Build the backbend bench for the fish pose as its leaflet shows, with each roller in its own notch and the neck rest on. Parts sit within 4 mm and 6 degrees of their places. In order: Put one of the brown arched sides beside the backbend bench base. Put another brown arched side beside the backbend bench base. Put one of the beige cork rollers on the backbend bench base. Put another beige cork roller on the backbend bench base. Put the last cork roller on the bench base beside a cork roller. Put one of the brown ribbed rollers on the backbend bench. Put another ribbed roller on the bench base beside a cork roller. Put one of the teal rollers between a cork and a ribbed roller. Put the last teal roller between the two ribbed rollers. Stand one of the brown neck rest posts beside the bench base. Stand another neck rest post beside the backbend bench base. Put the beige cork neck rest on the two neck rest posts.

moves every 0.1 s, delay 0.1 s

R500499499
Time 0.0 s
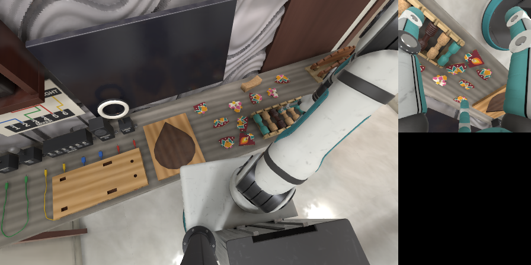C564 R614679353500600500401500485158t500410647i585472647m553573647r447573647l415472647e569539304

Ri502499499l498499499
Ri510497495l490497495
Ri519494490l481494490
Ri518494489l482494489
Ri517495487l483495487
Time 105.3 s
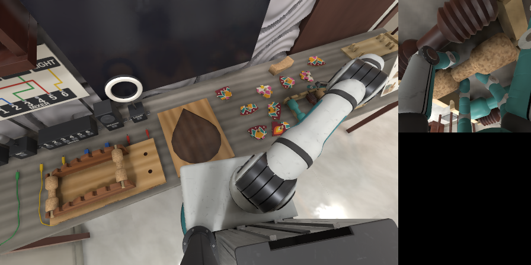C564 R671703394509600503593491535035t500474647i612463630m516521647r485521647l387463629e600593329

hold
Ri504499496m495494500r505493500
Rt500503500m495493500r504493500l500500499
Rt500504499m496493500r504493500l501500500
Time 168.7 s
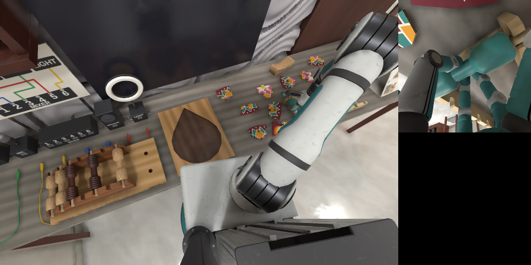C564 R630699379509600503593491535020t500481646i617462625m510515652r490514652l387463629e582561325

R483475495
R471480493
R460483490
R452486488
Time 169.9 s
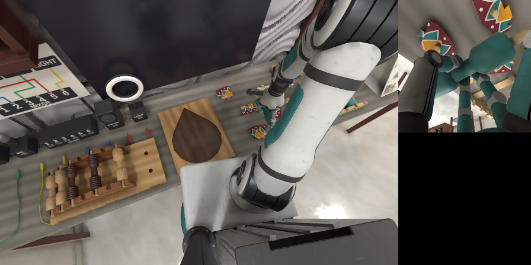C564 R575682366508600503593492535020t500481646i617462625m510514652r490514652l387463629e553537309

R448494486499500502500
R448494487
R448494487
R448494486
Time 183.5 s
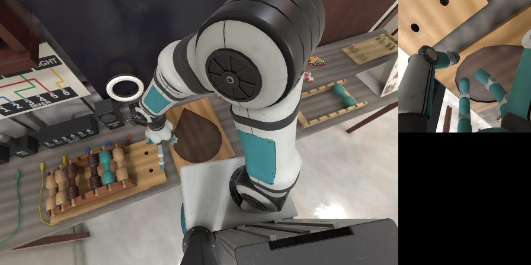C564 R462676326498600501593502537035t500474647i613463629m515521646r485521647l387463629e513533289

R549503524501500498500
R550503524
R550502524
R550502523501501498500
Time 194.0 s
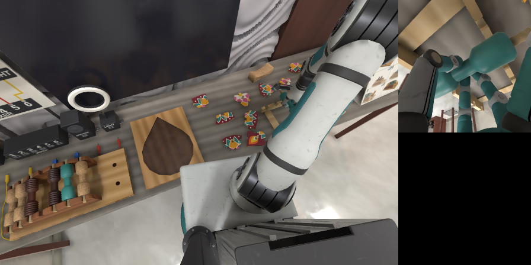C564 R610687377513599504593486534020t500481645i612463629m510515652r490515652l387463629e567547318

R449498487500499499500
R449498488500499499500t500501501
R449498487501500499500t500501502
R449497487501500499500t500503502
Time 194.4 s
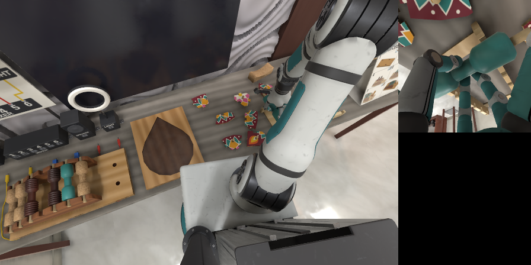C564 R587687372516599505592483535020t500480646i612463629m510514651r490514652l387463629e556541315

R449498487500500499500t500510498
R449498487t500517494m498492497r502492497
R450498487501500499500t500522488m498491497r502491497
R450498487
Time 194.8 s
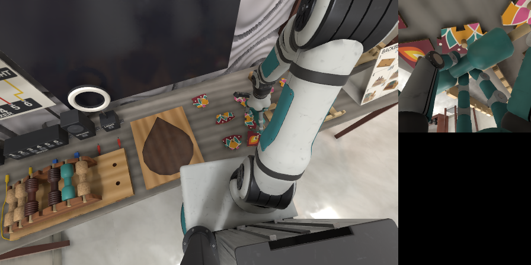C564 R565686367518598506592481534019t500476651i612463629m510511650r490511651l387463629e545537311

R449499487500500500500
R450499487500500499500t500504496
R452498488t500504495
R454498488t500506494
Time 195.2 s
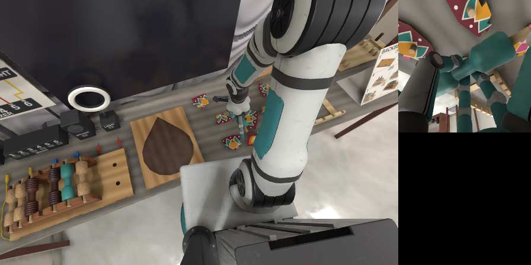C564 R542685362521598507591478534020t500480648i612463629m510514652r490514652l387463629e535535308

R461499490t500512493
R469499492500500500500t500517492
R477499494t500521492
R485499496
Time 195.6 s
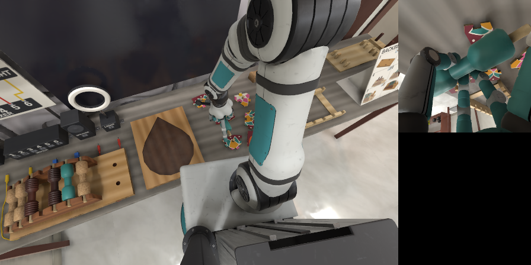C564 R525685358522597508591477534018t500477647i612463629m510511651r490510651l387463629e527535306

R493499498
Rt500503499
R501499499500500501500t500504498
Rt500507497
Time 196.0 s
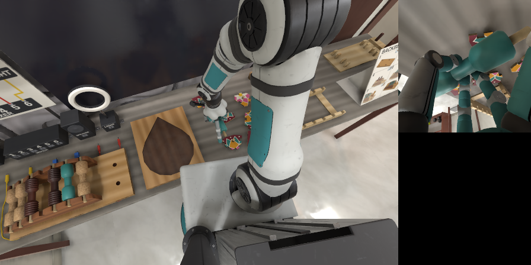C564 R520685357522597507591477534020t500479648i612463629m510513652r490513652l387463629e525535306

Rt500513494
Rt500518491 B499505500
Rt500523488 B497513500
B495522500
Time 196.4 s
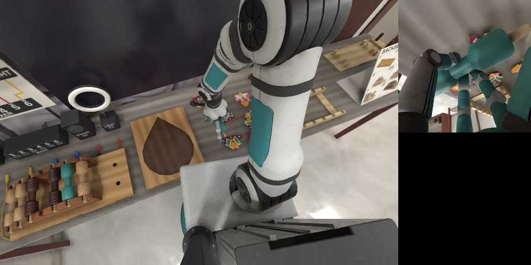C564 R520685357521598507591478534019t500477648i612463629m510511651r490511651l387463629e524535305

B494530500
B492537500
B491543500
B490548500
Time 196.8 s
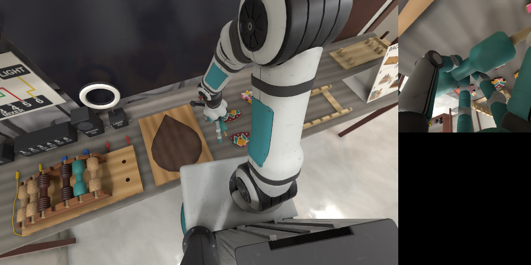C564 R520685357521598507591478534019t500481647i612463629m510514652r490514652l387463629e525535305

B489552500
B488554500
B488555500
B488554500
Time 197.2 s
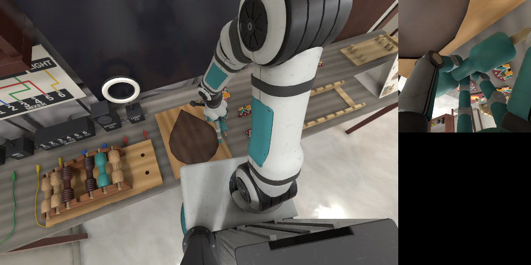C564 R520685357521597507591478534019t500481647i612463629m510514652r490514652l387463629e525535306

B489552500
B490548500
B491542500
B492536500
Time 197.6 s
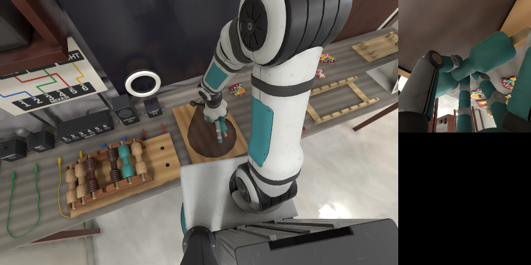C564 R521685357521597507591478534019t500481647i612463629m510514652r490514652l387463629e526535306

B494529500
B496521500
B498512500
hold
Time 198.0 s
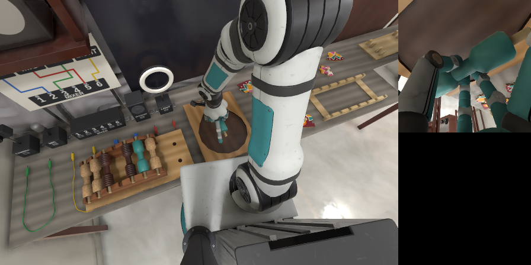C564 R521685357521597508591478534019t500481647i612463629m510514652r490514652l387463629e526535306

hold
hold
hold
hold
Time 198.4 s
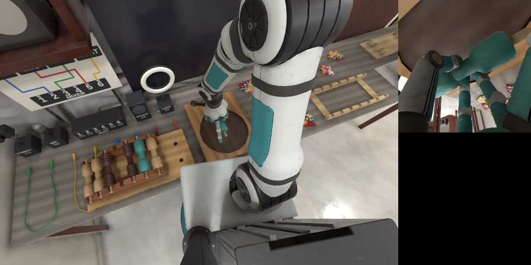C564 R520685357521598507591478534019t500481647i612463629m510514652r490514652l387463629e525535306

hold
hold
R499488498
R496476496
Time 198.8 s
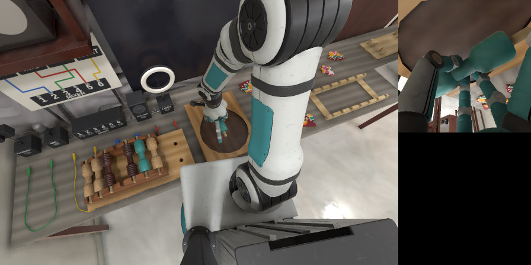C564 R520685357521597507591478534019t500481647i612463629m510514652r490514652l387463629e525535306

R488469492
R479468488
R468472483
R461477478500500499500
